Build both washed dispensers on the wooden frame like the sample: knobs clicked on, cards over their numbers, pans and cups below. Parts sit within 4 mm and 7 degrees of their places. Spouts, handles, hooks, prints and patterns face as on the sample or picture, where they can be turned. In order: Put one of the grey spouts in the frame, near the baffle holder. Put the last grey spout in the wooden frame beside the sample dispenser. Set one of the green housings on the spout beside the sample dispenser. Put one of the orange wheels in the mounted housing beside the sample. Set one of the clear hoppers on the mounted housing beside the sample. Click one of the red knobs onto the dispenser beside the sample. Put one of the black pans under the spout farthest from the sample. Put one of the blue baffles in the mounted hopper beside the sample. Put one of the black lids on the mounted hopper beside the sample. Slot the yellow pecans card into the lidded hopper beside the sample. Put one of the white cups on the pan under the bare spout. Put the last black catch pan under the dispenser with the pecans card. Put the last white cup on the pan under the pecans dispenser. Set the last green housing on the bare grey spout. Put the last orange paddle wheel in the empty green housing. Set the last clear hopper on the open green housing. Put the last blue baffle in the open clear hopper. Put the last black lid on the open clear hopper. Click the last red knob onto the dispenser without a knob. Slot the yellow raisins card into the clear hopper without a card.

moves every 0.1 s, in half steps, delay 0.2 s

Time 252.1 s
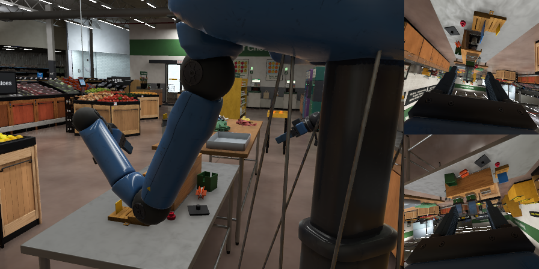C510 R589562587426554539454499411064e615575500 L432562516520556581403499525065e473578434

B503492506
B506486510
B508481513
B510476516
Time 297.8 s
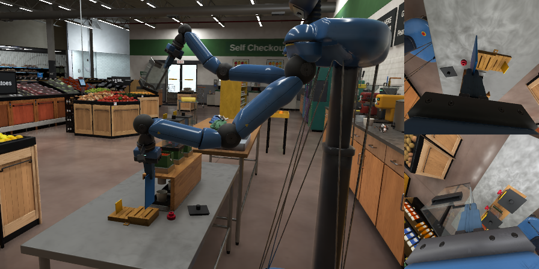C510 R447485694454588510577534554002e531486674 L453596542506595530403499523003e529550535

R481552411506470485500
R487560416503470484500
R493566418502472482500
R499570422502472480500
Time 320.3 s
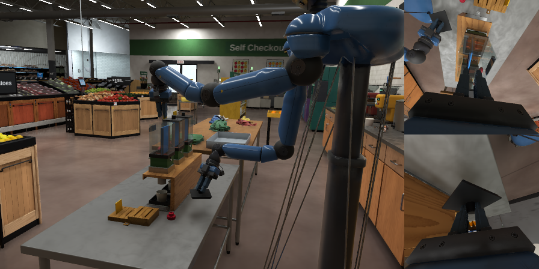C510 R503629603461579453579503439020e602578607 L454541615505595532403497523016e512512552

R523400526505510503500 L464436468510496511500
R523398524505512503500 L475452475507498508500
R520396523505514503500 L484470484506498506500
R513396519504516505500 L492486494
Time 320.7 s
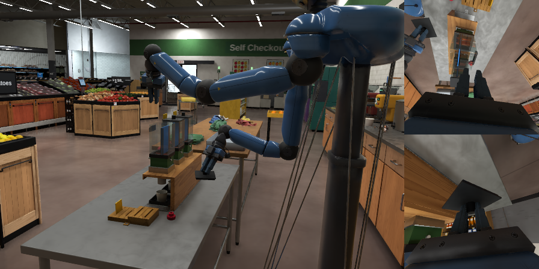C510 R508604610455580461573508433020e607578606 L444523606494591540403486518016e507509546

R503396516500516506500 L497496499
R491394511498518507500
R478394509497518509500
R462398506493516511500
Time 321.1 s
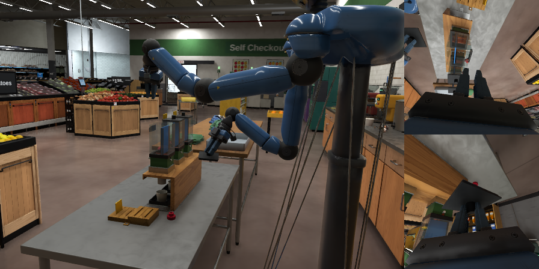C510 R511584613449580468566512425020e604578607 L443520605492590542403483517016e506508545

R448406502490514509500
R435414502490512508500
R425422504491510505500
R417432504492506503500
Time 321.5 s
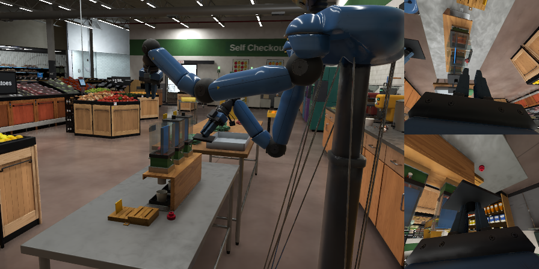C510 R501560615439574471554512416020e585575614 L443520605492590542403483517016e507508545

R411440506492504501500
R408448509495502497500
R406458514496502495500
R404468515497500491500
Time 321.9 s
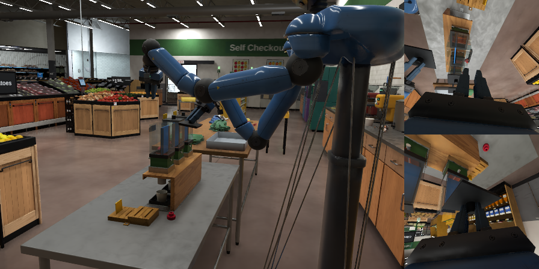C510 R483545616437572469550507414020e563565620 L443520605492590542403483517016e507508545

R406478516501500489500
R415492516503498489500
R431508514501498489500
R457522510500498494500
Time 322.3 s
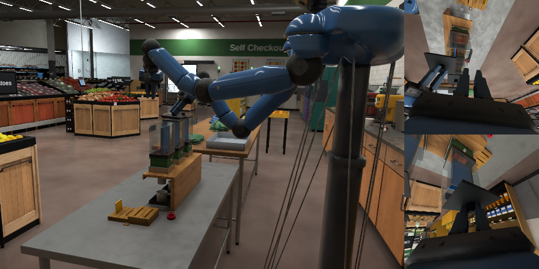C510 R462539619443576469550502414020e546551623 L443520605492590542403483517016e507508545

R481528506501500497500
R497520503502500499500
hold
R502500499
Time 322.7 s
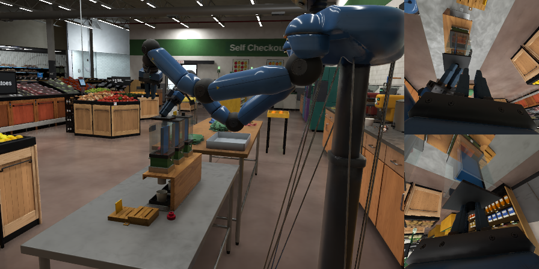C510 R453543621447579468551500414019e543548624 L442521605492590542403483517016e507508545

hold
hold
hold
hold
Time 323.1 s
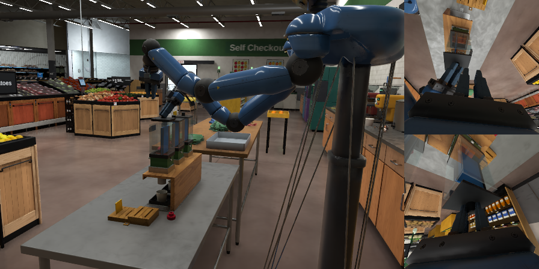C510 R453544621447579468551500414019e543549623 L443520605492590542403483517016e507508545

hold
R500502500
R497506499
R497510499
R497510499
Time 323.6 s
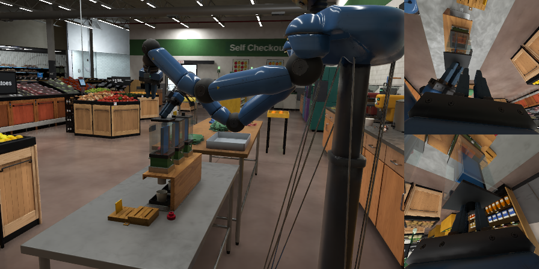C510 R453544621447579468551500414019e544549623 L443520605492590542403483517016e507508545

R497510499
R497510499
R499510498
R502508499
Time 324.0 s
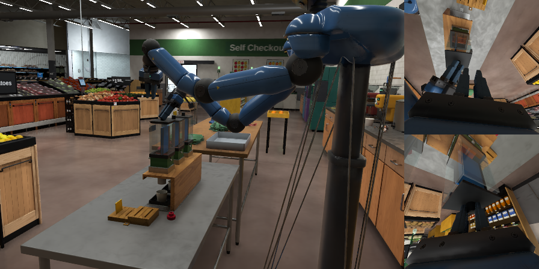C510 R452547621447579468551500414019e544550623 L443520605492590542403483517016e507508545

R502508499
R500510500500502500514
R500508500
hold
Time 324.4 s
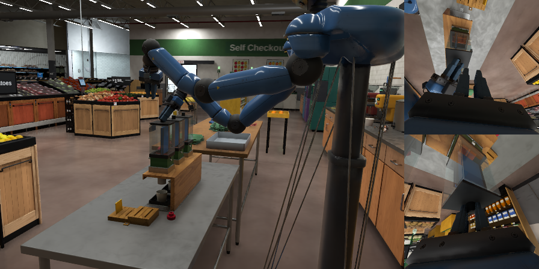C510 R452549621447579469551500414019e545551623 L443520605492590542403483517016e507508545

hold
hold
hold
hold
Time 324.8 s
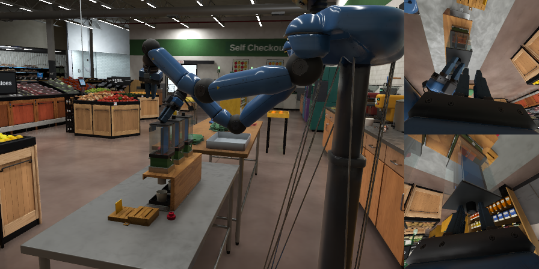C510 R452550621447579469551500414033e545551622 L443520605492590542403483517016e507508545

hold
R508490504 L501510491500496500500
R518476509500500500507 L503524482500492500500
R526462515 L505538469502484499500
R533454517 L506550456503478501500
R539462515501500502500 L513562439503474501500
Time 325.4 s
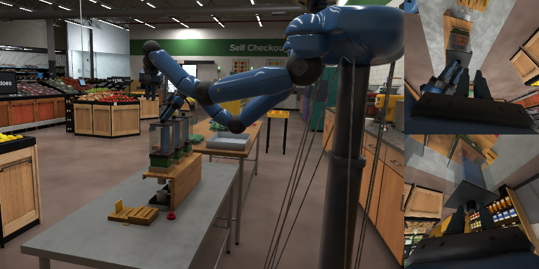C510 R454547622447579469551500414033e545551623 L443523603491590542402483514016e507512544

R543478509501500504500 L520568428504470501500
R554504499501500504500 L527568422506466500500
R566528491499500504500 L534564419506466500500
R572548487501502504500 L541558419504466501500
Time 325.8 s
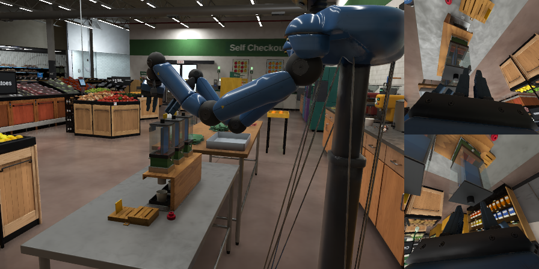C510 R463540625445578469550502414040e549554625 L446538588480589542402483491016e515538534

R573560486 L545554420504468501500
R566570489501504497500 L549552419504468501500
R551578496504506494500 L551552418504468499500
R535586505511506488500 L553550419502468499500
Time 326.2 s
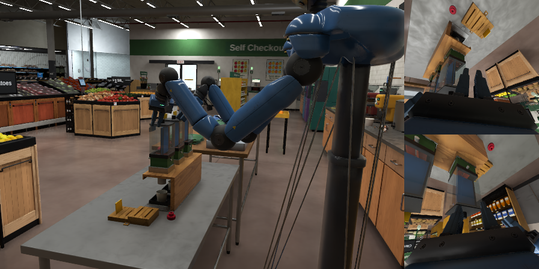C510 R479551622443577471549503413040e565566621 L455551570469587539408483466016e529556523

R521590512515506482500 L556550420499468498500
R513580515515504480500 L561550423499468498500
R507564515515502482500 L564550424499468496500
R504542511513500487500 L564550424496468495500
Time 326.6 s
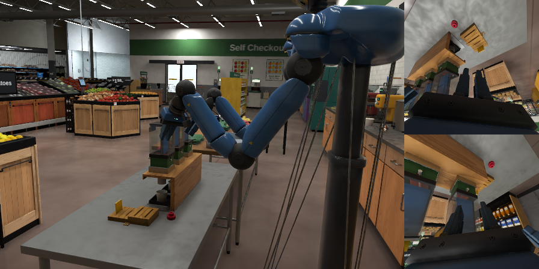C510 R486570624450584480546506411040e575571616 L468562553461586532419484444016e546569514

R504526505510500491500 L562550427494470496500
R503514503 L557546437492474494500
R501504502 L548540446492480494500
L534530462494486496500
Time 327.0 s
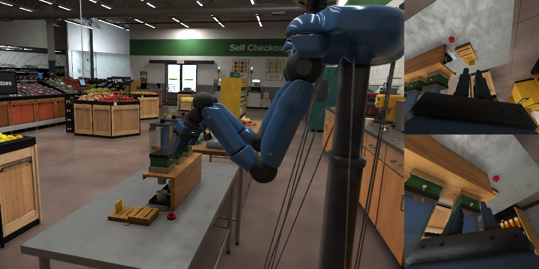C510 R487578626457590487546509412040e575571615 L480571538457588522432484429016e560575508

L523520475495490497500
L511510488
L503504497
L500500500499500498500
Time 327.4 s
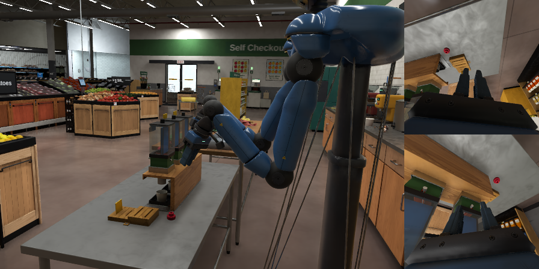C510 R487579626458590488546509412040e575571615 L488578529458590513440483422016e571577504

hold
hold
hold
B499502498
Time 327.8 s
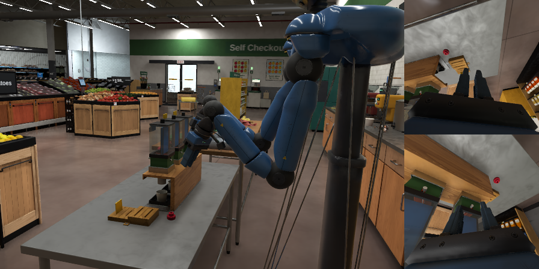C510 R487579626458590487546509412040e575571615 L488578529458590512441483421016e571577504

B498506495
B497511491
B496515487
B494519484
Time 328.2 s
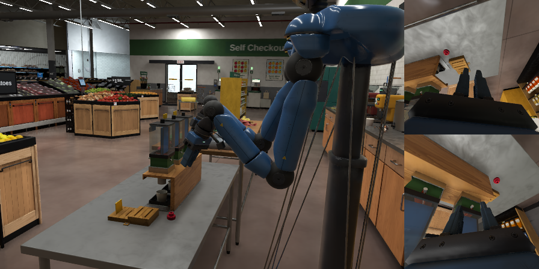C510 R488579626458590488544509411040e576571613 L488578529459590512439483422016e571577502

B493523480
L501500497 B492527477
B491531474
B490534471
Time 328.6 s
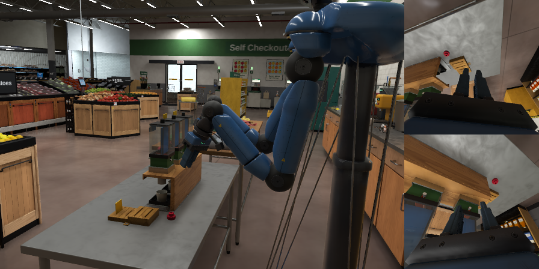C510 R493579623457590490540509409040e579571608 L488578526459590514436483426016e569577497

B490537467
B489540465
B488543463
B487546460
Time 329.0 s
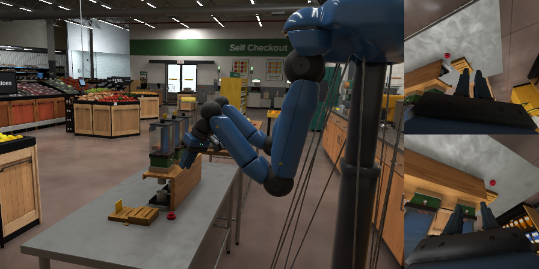C510 R502579617456590495530509405040e587571591 L487578521461590519428483433016e564577483

B487548458
B487550456
B486552455
B485554454
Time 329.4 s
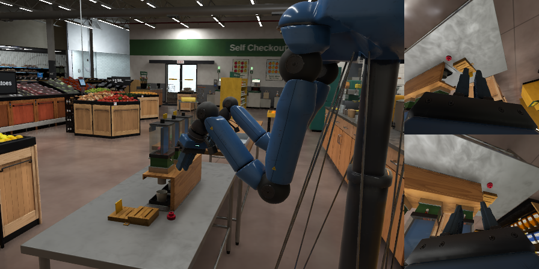C510 R510579611456590500519509402040e591571578 L485578517463590523421483441016e558577472

B485555453
B486555453
B485555452
B485555452
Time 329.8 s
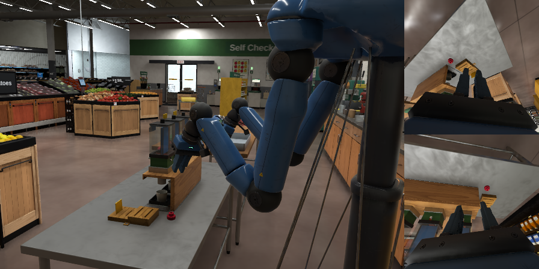C510 R520579600456590506505509401040e596571556 L482578511467590528413483453016e548577456

B485555452
B486555453
B486554454
B486553454
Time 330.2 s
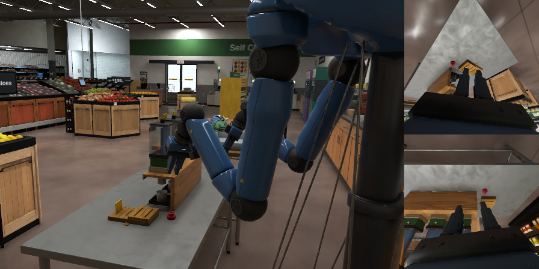C510 R530579586458590513489509401040e597571528 L477578505472590533407483468016e532577438

B486551456
B486549458
B487546460
B488544461
